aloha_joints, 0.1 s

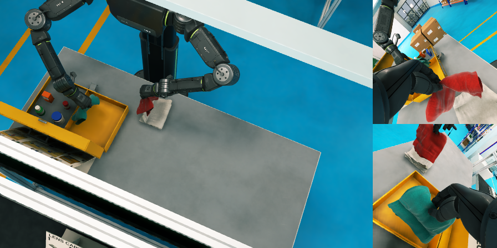R joints 75 41 -103 90 99 -48 -48, 481 -128 195, -1 -18 -98, 0 98 -18, 1, tips 14 34 103, 19 48 105, 6 47 105, -8 36 47, -18 35 43. L joints 90 63 -130 130 75 -22 -19, 320 137 227, 0 -4 -100, -11 99 -4, 0, tips 15 -33 105, 19 -46 106, 7 -44 104, -8 -36 47, -18 -35 43. Torso joints 916. Base. Camera 1027 550 1894, -36 -10 -93, -40 91 6
[1.572, 1.095, -2.278, 2.274, 1.304, -0.381, -0.332, 0.00, 0.015, -0.033, 0.105, 0.019, -0.046, 0.106, 0.007, -0.044, 0.104, -0.008, -0.036, 0.047, -0.018, -0.035, 0.043, 1.307, 0.715, -1.797, 1.578, 1.731, -0.835, -0.846, 0.02, 0.014, 0.034, 0.103, 0.019, 0.048, 0.105, 0.006, 0.047, 0.105, -0.008, 0.036, 0.047, -0.018, 0.035, 0.043, 0.916, 0.000, 0.000, 0.000]

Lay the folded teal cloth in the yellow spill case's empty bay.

[1.571, 1.096, -2.278, 2.274, 1.304, -0.381, -0.332, 0.00, 0.016, -0.059, 0.094, 0.017, -0.034, 0.101, 0.005, -0.035, 0.099, -0.009, -0.036, 0.047, -0.018, -0.034, 0.043, 1.233, 0.606, -1.818, 1.427, 1.687, -0.796, -0.868, 0.00, 0.015, 0.051, 0.095, 0.018, 0.038, 0.101, 0.005, 0.038, 0.100, -0.008, 0.035, 0.047, -0.018, 0.034, 0.043, 0.916, 0.000, 0.000, 0.000]
